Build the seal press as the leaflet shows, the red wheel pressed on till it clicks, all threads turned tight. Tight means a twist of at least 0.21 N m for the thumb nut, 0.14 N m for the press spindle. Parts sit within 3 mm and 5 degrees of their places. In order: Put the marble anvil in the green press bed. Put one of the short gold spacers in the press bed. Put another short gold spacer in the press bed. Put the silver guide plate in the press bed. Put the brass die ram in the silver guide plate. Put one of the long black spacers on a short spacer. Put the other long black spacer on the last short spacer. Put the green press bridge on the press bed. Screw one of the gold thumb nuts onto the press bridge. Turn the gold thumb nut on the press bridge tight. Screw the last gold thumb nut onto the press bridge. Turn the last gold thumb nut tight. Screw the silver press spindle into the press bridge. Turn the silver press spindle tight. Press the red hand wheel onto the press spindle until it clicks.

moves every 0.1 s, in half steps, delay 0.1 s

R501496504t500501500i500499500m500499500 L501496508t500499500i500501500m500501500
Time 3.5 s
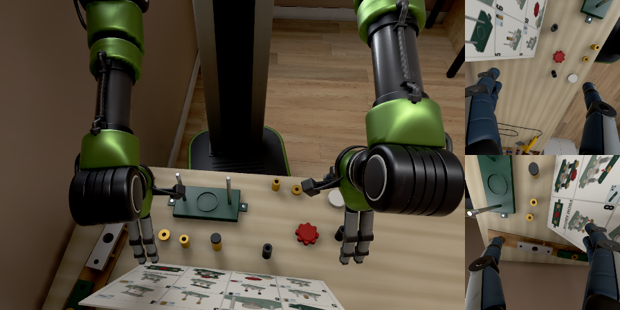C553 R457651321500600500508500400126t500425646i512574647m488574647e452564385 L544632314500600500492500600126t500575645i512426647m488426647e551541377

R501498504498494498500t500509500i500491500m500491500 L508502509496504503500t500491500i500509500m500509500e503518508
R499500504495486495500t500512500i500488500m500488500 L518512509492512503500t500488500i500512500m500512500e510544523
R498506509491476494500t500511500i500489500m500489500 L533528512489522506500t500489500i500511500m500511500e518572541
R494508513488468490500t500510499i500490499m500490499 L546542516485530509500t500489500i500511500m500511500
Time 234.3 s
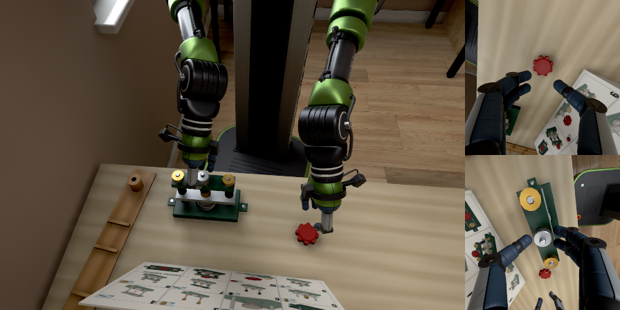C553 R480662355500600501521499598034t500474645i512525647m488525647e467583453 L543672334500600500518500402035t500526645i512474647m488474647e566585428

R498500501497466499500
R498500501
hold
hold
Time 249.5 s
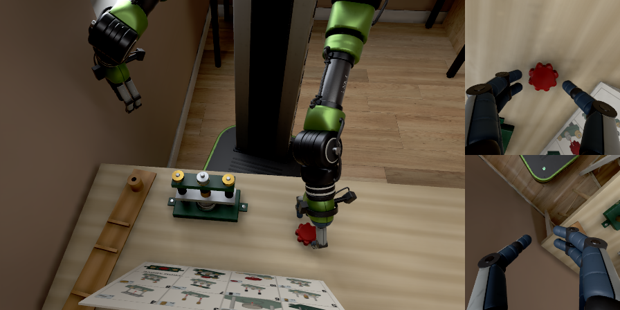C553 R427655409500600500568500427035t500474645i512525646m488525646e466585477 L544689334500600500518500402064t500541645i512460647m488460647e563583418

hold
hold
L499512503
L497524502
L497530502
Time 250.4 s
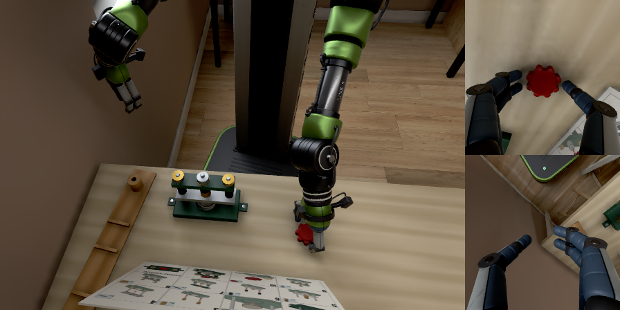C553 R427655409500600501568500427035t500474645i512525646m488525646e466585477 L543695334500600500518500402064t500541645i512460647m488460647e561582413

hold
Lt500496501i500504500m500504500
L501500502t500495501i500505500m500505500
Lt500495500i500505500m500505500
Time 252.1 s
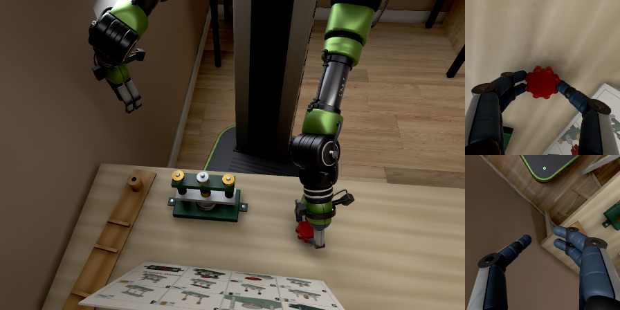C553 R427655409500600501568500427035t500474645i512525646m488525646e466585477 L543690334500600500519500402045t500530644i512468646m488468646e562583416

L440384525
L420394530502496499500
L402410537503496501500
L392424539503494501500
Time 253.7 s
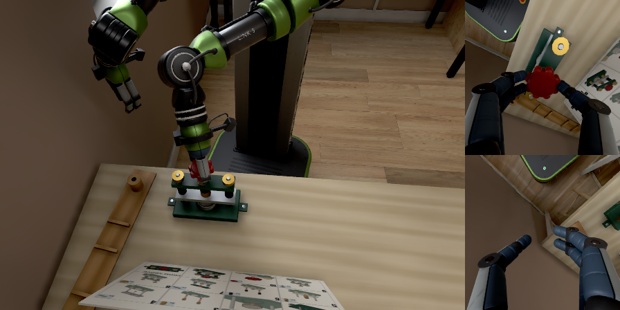C553 R426655409500600501568500427035t500474645i512525646m488525646e466585477 L480655356500600502529502404045t500530644i512468646m488468646e545580419

L503500501
hold
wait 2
L502500499
L502502496497500499500
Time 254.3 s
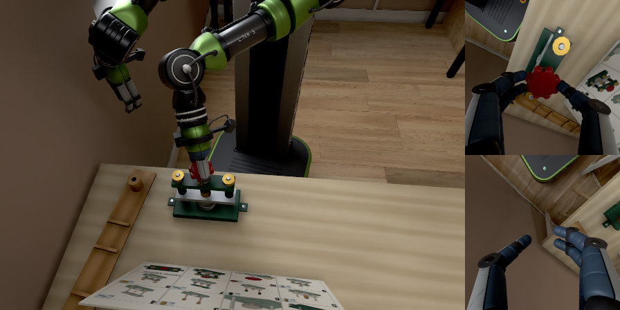C553 R427655410500600501568500427035t500474645i512525646m488525646e466585477 L480656356499600502529502404045t500530644i512468646m488468646e544580419

L504504495
L503506498
L503508501
L501510502
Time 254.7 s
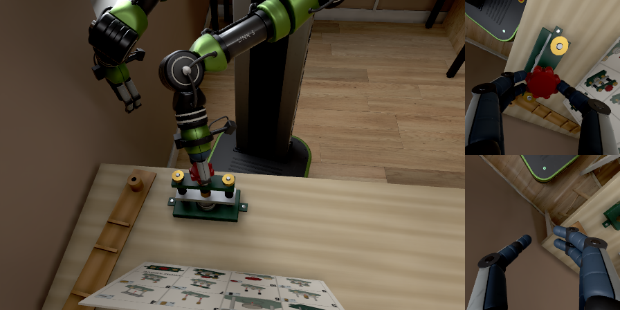C553 R427655409500600501568500427035t500474645i512525646m488525646e466585477 L480656355500600501529501404045t500530644i512468646m488468646e544580419

L502510503
L501510502
hold
L503506501
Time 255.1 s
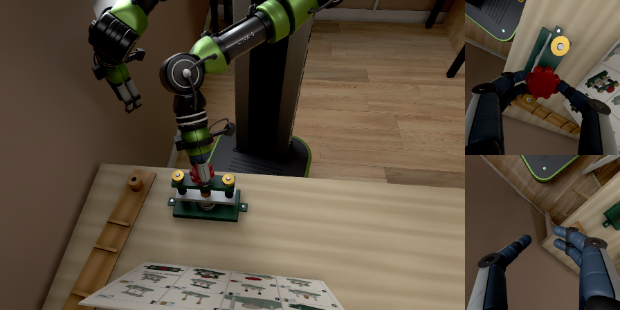C553 R427655410500600501568500427035t500474645i512525646m488525646e466585477 L480658355500600501529501404044t500530644i512468646m488468646e544580418

hold
Lt500476492m500523494
hold
Lt500474491i500524493m500524493
L501504502t500473491i500525493m500525493
L501508502
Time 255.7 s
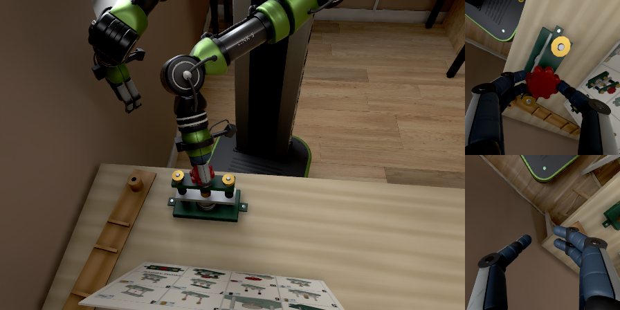C553 R427655410500600501568500427035t500474645i512525646m488525646e466585477 L480659355500600501529501404044t500530644i512468646m488468646e544580418

L501512502
L501512502
L503514501
L503518501
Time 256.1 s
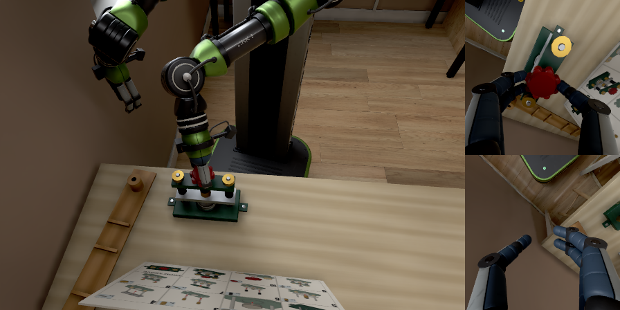C553 R427655410500600501568500427035t500474645i512525646m488525646e466585477 L480660355500600501529501404044t500530644i512468646m488468646e543580418

L503522501
L503526501t500472490i500524494m500524494
hold
hold
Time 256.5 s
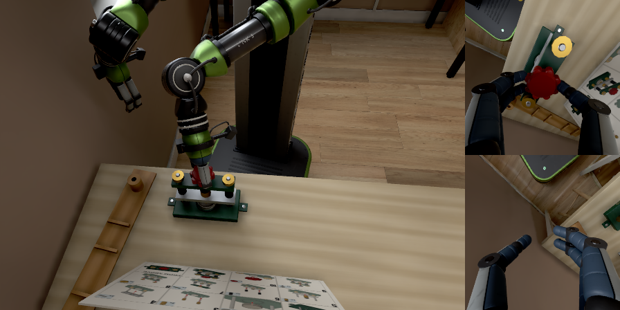C553 R427655410500600500568500427035t500474645i512525646m488525646e466585477 L480660355499600501529501404044t500529644i512468646m488468646e543579418

hold
L501516502
L501508502
L501500502
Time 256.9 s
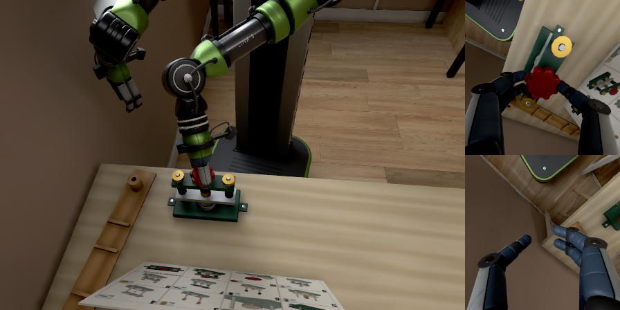C553 R427655410500600500568500427035t500474645i512525646m488525646e466585477 L480660355499600501529501404044t500529644i512468646m488467646e543580418

L501496502
L501494502
hold
hold
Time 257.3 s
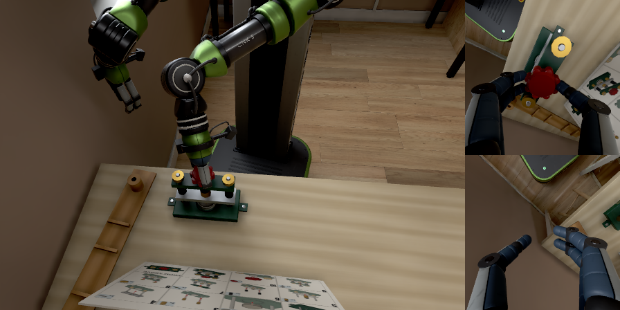C553 R427655409500600501568500427035t500474645i512525646m488525646e466585477 L480660355500600502529502404044t500529644i512467646m488467646e543580418

hold
L501498502t500485496i500513498m500513498
Lt500499500i500500501m500500501
L501496502t500501500i500498500m500498500
L501490502t500502500i500497500m500497500
L501468502t500503499i500497499m500497499
L501440502t500506500i500495500m500495500
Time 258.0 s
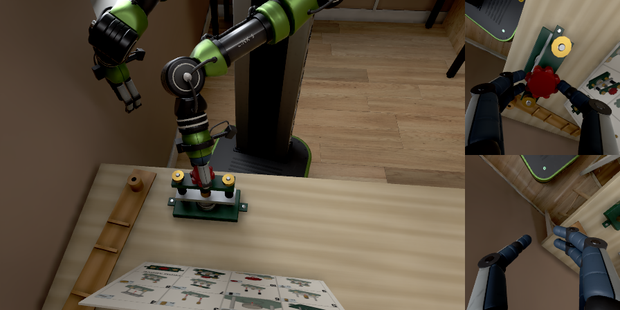C553 R427655409500600501568500427035t500474645i512525646m488525646e466585477 L480660355500600501529502404049t500532645i512465647m488465647e543580418

L503408501t500507501i500497500m500497500
L503386501
L503370501
L503366501
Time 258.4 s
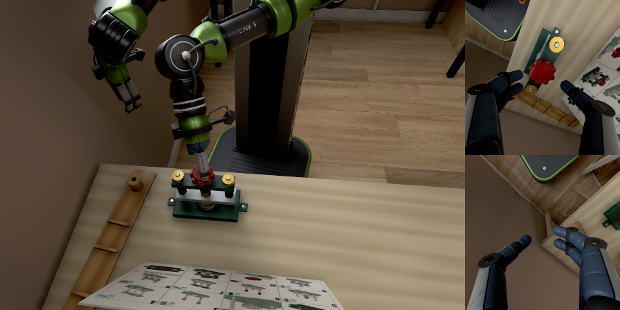C553 R427655409500600501568500427035t500474645i512525646m488525646e466585477 L480646355499600501529501404059t500538645i512462647m488462647e546581420

L501368502
L501372502
L502392503
L501418502
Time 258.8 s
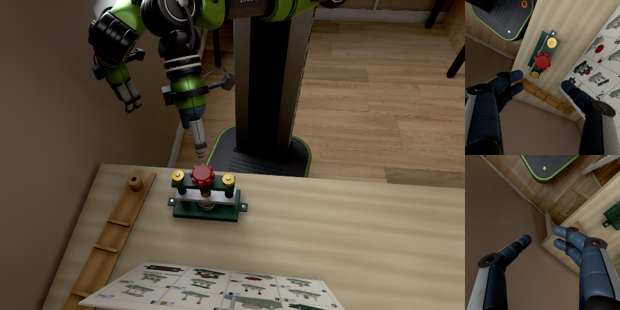C553 R427655409500600501568500427035t500474645i512525646m488525646e466585477 L480623355499600501529501404060t500539645i512462647m488462647e545581420

L501452502
hold
hold
hold
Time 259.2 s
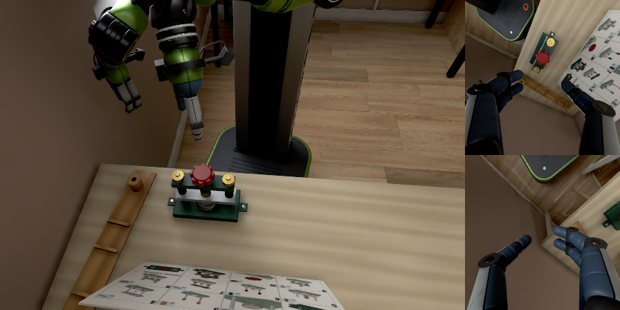C553 R427655409500600501568500427035t500474645i512525646m488525646e466585477 L480613355500600501529501404060t500539645i512462647m488462647e544580418

hold
hold
hold
hold
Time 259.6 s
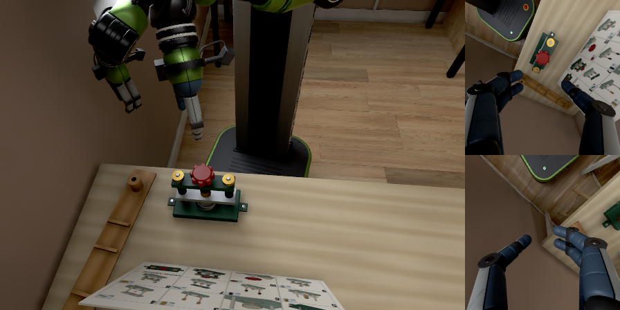C553 R427655409500600501568500427035t500474645i512525646m488525646e466585477 L480613355500600501529501404060t500539645i512462647m488462647e543580418

hold
hold
hold
hold
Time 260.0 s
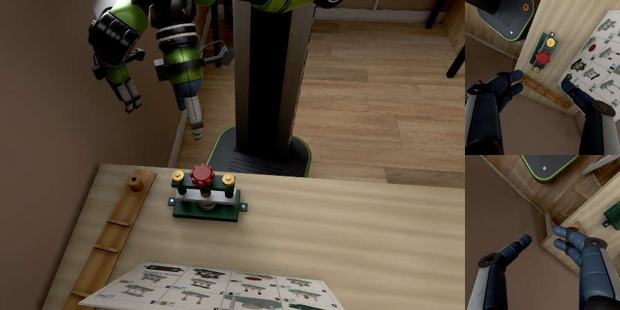C553 R427655409500600501568500427035t500474645i512525646m488525646e466585477 L480613355500600501529501404060t500539645i512462647m488462647e543580418

done
